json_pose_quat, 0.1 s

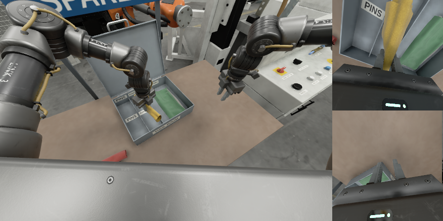R 501 -267 1041, 0 1 -100, -96 -29 -1, 30. L 464 122 963, 0 0 -100, 76 -64 0, 19. Base. Head 2 58. Camera 120 3 1493, 53 2 -85, 4 -100 0
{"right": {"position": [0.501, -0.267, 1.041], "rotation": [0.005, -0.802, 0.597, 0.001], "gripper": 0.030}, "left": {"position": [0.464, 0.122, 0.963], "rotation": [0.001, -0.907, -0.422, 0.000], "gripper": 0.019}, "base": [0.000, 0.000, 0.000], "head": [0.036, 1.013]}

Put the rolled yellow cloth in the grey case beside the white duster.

{"left": {"position": [0.480, 0.132, 0.963], "rotation": [0.001, -0.932, -0.362, 0.000], "gripper": 0.010}, "base": [0.000, 0.000, -0.001], "head": [0.038, 1.013]}
